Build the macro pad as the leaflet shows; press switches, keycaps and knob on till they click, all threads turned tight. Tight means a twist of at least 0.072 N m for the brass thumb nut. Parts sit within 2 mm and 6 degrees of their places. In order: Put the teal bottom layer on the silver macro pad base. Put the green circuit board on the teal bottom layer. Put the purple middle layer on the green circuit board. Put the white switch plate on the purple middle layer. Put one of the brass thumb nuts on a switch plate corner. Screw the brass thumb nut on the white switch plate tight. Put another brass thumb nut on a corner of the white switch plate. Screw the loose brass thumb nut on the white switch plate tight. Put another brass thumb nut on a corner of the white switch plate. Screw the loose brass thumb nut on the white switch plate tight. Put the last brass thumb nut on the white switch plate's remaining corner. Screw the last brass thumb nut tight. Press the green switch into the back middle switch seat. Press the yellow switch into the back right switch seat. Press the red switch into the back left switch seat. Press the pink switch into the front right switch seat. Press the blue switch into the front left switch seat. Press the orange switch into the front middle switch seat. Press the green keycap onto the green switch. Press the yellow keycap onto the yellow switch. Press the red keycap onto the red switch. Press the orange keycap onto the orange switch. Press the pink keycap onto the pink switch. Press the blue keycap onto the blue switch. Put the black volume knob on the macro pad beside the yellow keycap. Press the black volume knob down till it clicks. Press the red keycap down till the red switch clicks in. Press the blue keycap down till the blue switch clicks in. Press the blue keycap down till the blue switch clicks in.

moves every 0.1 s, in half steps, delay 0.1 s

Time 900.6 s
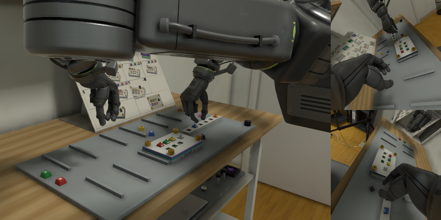C517 R526570459522598503423519440008t513523604i514551604m505537562r492534555l482533549e589491511 L469553409500600500467500406021t513477604i520444606m505443605r491466555l482467550e481497318

R511504496480420486500t501515496i502485495m500500498r500501498l500500498
R511506496478422486500t499500500i499502500m500499500r501500500l500499500
R511506498478422486500t499496501i499507502e454548485
R511508498477424483500m500500501l500500501e443536477
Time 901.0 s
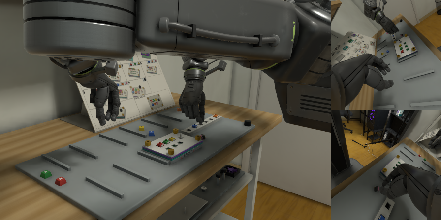C517 R528571458529596504460515410001t513529603i514548603m505536561r492534554l482533549e585500511 L469553409500600500467500406021t513477604i520444606m505443605r491466555l482467550e481497318

R511508498476426485500r500500501e438528472
R509512496478436486500e443522470
R509518498482448488500e447514471
R506524499489466492500e462510476
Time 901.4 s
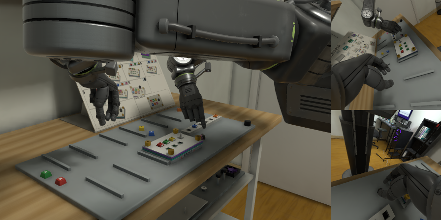C517 R530573458535593504502504400010t512523604i513556605m506537562r492534555l482533550e576506507 L469553409500600500467500406021t513477604i520444606m505443605r491466555l482467550e481497318

R504526501
R504520501
R504512501
hold
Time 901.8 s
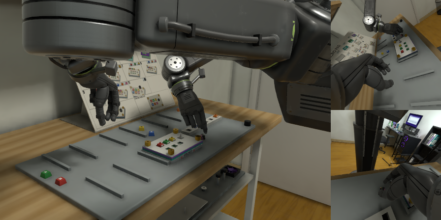C517 R530577458538593505513500401011t512523604i513556605m506537562r492534556l482533550e571508504 L469553409500600500467500406021t513477604i520444606m505443605r491466555l482467550e481496318

hold
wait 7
R502512498
R501524496
R501530496
